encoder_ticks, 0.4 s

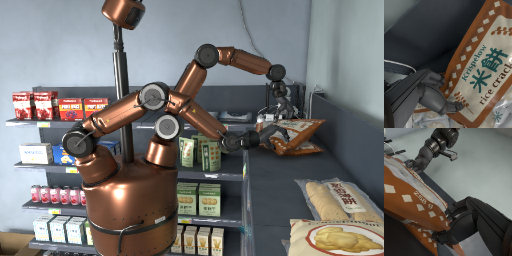R joints -63 73 -13 75 -28 -48 23, 357 488 1308, 18 82 -55, 12 54 83, 34, tips 13 6 104, 17 57 105, 3 49 106, -10 46 103. L joints 55 5 -13 87 -3 55 11, 214 618 1330, 3 -42 -91, -22 -89 40, 30, tips 12 -10 105, 17 -54 106, 4 -52 106, -10 -52 103. Torso joints 346. Camera 1119 -254 1618, -87 43 -24, 44 90 -3
1335,2876,1905,2901,1728,1501,2306,34,13,6,104,17,57,105,3,49,106,-10,46,103,2675,2108,1903,3037,2018,2675,2177,30,12,-10,105,17,-54,106,4,-52,106,-10,-52,103,346

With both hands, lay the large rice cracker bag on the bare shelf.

1335,2877,1905,2899,1727,1502,2306,15,13,8,104,17,49,106,3,41,105,-10,39,102,2675,2108,1903,3037,2018,2675,2177,10,12,-12,105,17,-46,105,4,-43,105,-11,-42,102,346
